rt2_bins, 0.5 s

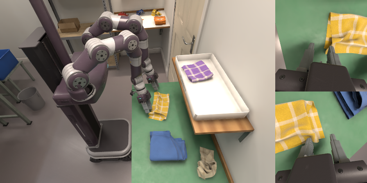R 403 -128 819, 29 -49 -82, -40 -84 36, 42. L 479 90 807, 36 -27 -90, -31 -94 16, 33. Base. Camera 375 -733 1653, -4 68 -73, 100 -2 -7

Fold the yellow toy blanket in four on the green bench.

0 127 129 139 132 127 133 141 128 128 137 128 128 128 165 128 128 128
